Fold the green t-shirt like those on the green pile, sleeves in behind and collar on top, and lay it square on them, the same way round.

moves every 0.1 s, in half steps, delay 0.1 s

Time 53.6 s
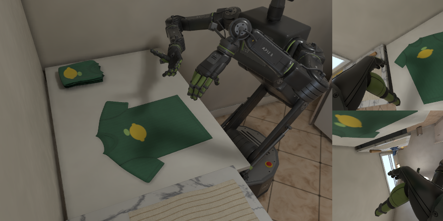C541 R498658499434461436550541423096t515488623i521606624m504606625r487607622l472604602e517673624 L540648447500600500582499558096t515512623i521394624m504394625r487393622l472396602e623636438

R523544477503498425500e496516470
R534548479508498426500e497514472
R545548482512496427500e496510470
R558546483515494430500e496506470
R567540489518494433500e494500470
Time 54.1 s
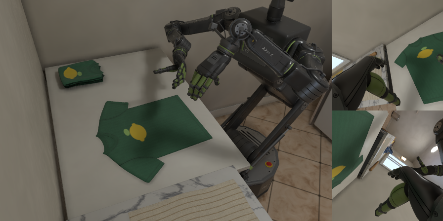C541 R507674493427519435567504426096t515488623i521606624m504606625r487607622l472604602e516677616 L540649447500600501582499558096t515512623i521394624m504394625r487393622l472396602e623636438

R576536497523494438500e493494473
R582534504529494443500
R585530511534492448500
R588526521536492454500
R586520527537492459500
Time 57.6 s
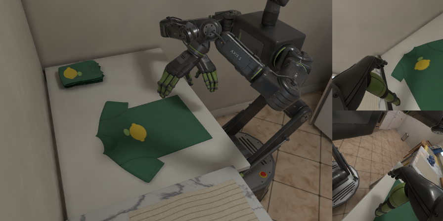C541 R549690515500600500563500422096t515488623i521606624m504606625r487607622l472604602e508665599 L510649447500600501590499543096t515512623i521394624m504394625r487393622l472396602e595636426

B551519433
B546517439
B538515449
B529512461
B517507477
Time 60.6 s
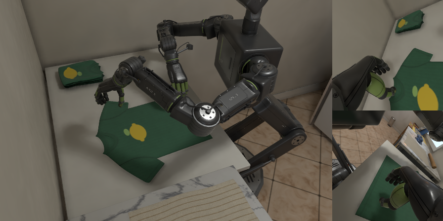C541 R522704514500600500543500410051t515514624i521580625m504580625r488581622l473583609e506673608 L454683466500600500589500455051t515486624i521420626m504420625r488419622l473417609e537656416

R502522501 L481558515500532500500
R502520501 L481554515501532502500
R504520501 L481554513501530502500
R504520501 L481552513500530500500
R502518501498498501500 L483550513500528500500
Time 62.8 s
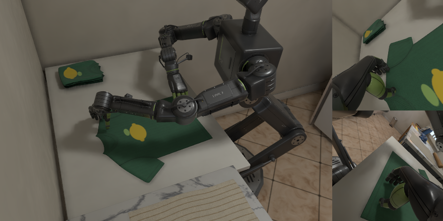C541 R523717515500600500545500411052t515513624i521580625m504580625r488581622l473583609e509680609 L441717474500600500545500411051t515487624i521420626m504420625r488419622l473417609e523669442

hold
R502504501 L502504499
R502510501 L502510499
R502514499 L502512501
R500514500 L502510501
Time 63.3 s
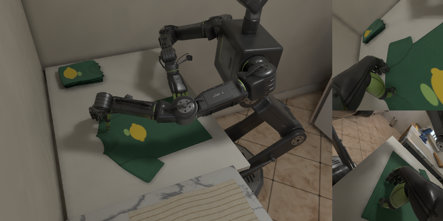C541 R523718515500600500545500411052t515513624i521580625m504580625r488581622l473583609e510681610 L442718474500600500545500411051t515487624i521420626m504420625r488419622l473417609e523670442

R502512499 L502510499
R502510499 L502510499
R502506499 L504506501
hold
L502498499
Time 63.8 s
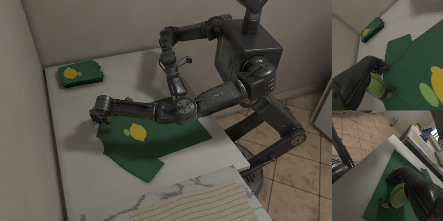C541 R523722515500600500545500411052t515513624i521580625m504580625r488581622l473583609e511682610 L442722474500600500545500411051t515487624i521420626m504420625r488419622l473417609e524671442

hold
hold
R502500499t501501500 L502500499
R502502499
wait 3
Rm500500501 L502500501
Ri500501501 L502502499
hold
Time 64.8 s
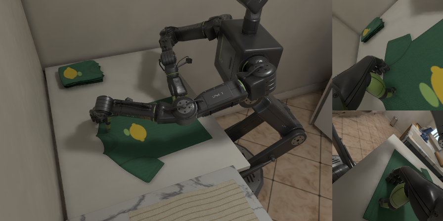C541 R523722515500600500545500411052t515513624i521580625m504580625r488581622l473583609e510682610 L441722474500600500545500411051t515487624i521420626m504420625r488419622l473417609e523671443

Li500499499
Lt501500500
Rm500501500
Li500499500
R502504499i500501499 Lt500500501
R502506499 Li500499501
hold
Rt501502501
Lm499499500
hold
R501506502m500502500 Lt501500499
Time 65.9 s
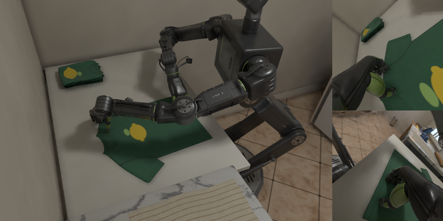C541 R523722514500600500545500411052t515513625i521581625m504580625r488581622l473583609e510682609 L441722474500600500545500411052t515486625i521419626m504419625r488419622l473417609e523671443

Rt500505499i500495500m500495500r500495500l500494500 Lt500496499i500505500m500505500r500505500l500506500
Rm500495500
Rt500505499r500495500 Lt500495500r500505500
Rt500505500i500496500m500495500r500495500l500495500 Lt500496500i500505500m501505500r500505500l500505500
Ri500496500m500495500r500495500l500494500 Lt500496500i500505500m500505500r500505500l500505500
Ri500496500r500495500 Lt500496500i500506500m500505500r500505500l500505500
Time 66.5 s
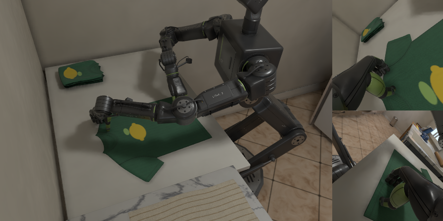C541 R523722515500600500545500411045t515516624i521576625m504576625r488575622l473577609e510682610 L441722474500600500545501411043t515482624i521424626m504425625r488425622l473423609e523671443

Rt500505500i500496500m500495500r500495500l500495500 Lt500496500i500506500m500505500r500505500l500505500
Ri500496500m500495500r500495500l500495500 Lt500496500i500506500m500505500r500505500l500505500
Rt500506500r500495500l500495500 Lt500496500i500506500m500505500r500505500l500505500
Ri500496500m500495500r500495500l500495500 Lt500496500i500506500m500505500r500505500l500505500
Rt500506500i500496500m500495500r500495500l500495500 Lt500495500i500506500m500505500r500505500l500505500
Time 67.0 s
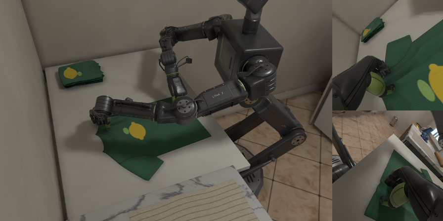C541 R523722515500600500545500411036t515518625i521570625m504569625r488567622l473568609e510682610 L441722474500600500545501411031t515478624i521432626m504432625r488433622l472431609e523671443

Rt500507500r500495500l500495500 Lt500501500i500506500m500505500r500505500l500505500
Ri500496500m500495500r500495500l500495500 Li500507500m500505500r500505500l500505500
Rt501507499m500495500r500495500l500495500 Li500507500m500505500r500505500l500505500
Rt501508499i500496500m500495500r500495500l500495500 Li500507499m500505500r500505500l500505500
Ri500496501m500495500r500495500l500495500 Li500507499m500505500r500505500l500505500
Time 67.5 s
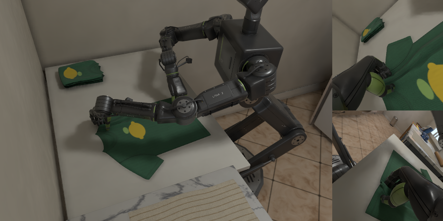C541 R523722515500600500545500411026t514522625i521564625m504562625r488560622l472561609e510682610 L441722474500600501545501411022t515477624i521440626m504440625r488440622l472439609e523671443

Rt500506500m500495500r500495500l500495500 Li500507500m500505500r500505500l500505500
Rt500505500i500496500m500495500r500494500l500495500 Li500505500m500505500r500505500l500505500
Rt500505501i500494500m500495500r500494500l500495500 Li500506499m500505500r500505500l500505500
Rt500506500i500494500m500495500r500494500l500495500 Li500506498m500505500r500506500l500505500
Rt500506500i500494500m500494500r500495500l501496500 Lm500505500r500506500l501505500
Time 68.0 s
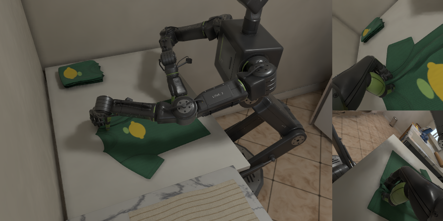C541 R523722514500600499545499411013t515529625i521559626m504556626r488552622l472553609e511682610 L441722474500600500545501411014t515478624i521449626m504448625r488448622l472447609e523671443

Rt500508499i500493499m500494499 Lt500491499m500501499
Rt501508499i500493499m500494499 Lt502476494i499508496m501504497
Rt501506500i500494499m500495500 Lt503464488i498515493m501507496
Rt501504499i500497499m500499499 Lt504465485i498517491m501509496
Rt502519494i499491496m500495497 Li497519491
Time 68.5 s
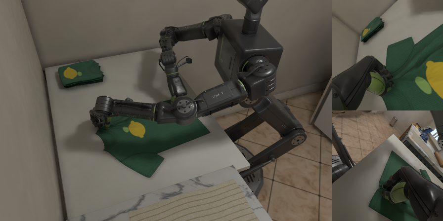C541 R523722514500600499545500411002t514533625i521551626m504550626r488547622l473549609e511682610 L441722474500600500545500411001t516469623i521453624m505452624r488453622l473452609e523671443

R502508501t504533487i498484493m501491495 Lt504466485i498520490m500510496
Rt506541480i498480490m501487494 L502500499
Lt504464484m499510495
Rt506541480
Li498519490
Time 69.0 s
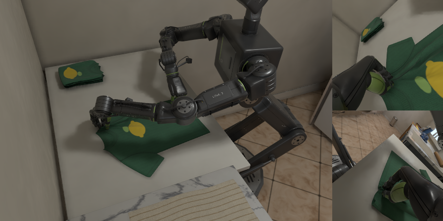C541 R523722514500600499545500411000t515535625i522549625m508550626r488547622l473549609e510682610 L441722474500600500545500411000t516469624i520453624m507454625r488453622l473452609e523671443

hold
hold
hold
hold
hold
hold
hold
L502502499
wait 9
R504492501 L502486499
R504476501 L502472499
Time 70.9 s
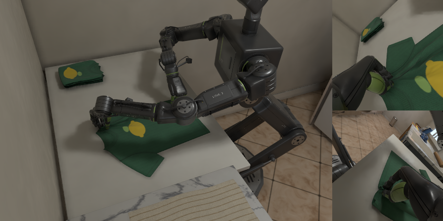C541 R523722515500600499545500410000t515535625i521549625m508551627r488547622l473549609e511682610 L442722474500600500545500411000t516468624i521453625m505453625r488454622l473452609e523671443

R504466499 L502462499t504464483
R502462499 L504460501
R502462501 L504460499
R502462501 L502460499
R502462499 L502462499e495476497
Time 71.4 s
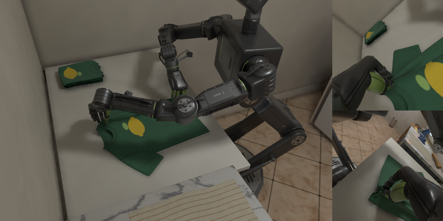C541 R523713515500600500545500411000t515535625i521549625m509551627r487547622l473549609e509679609 L442712474500600500545500411000t516468624i521452625m505453625r488454622l473452609e523668441

R502462499e488474495 L502462499
R502462499 L502462499
R502466499 L502464501
R502478499 L502476501
hold
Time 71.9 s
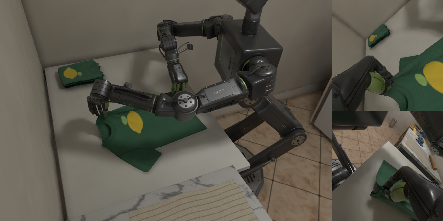C541 R523703514500600500545500411000t515535625i521549625m509551627r487547622l473549609e506673608 L441703474500600500545500411000t516468624i521452625m505453625r488454622l473452609e523663440

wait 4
R502498501
hold
R501490504 L501490504502502501500
R500480506498502499500 L500478508505502503500
R500472506 L497470513506502507500
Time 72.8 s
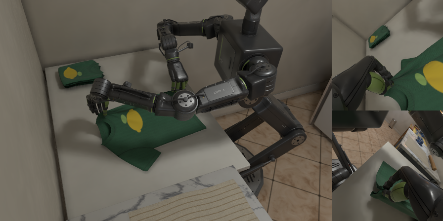C541 R523701515500600499545499411000t515535625i521549625m509551627r487547622l473549609e506672608 L441701474499600502544502410000t516468624i521452625m505453625r488454622l473452609e523662440

R498470509496502499500 L497468513506502507500
R498468509496504499500 L497468513508502506500
R499466511495504497500 L496466516510502508500
R499462511495502497500 L496462516510502508500
R497462511495502497500 L496460516510502508500
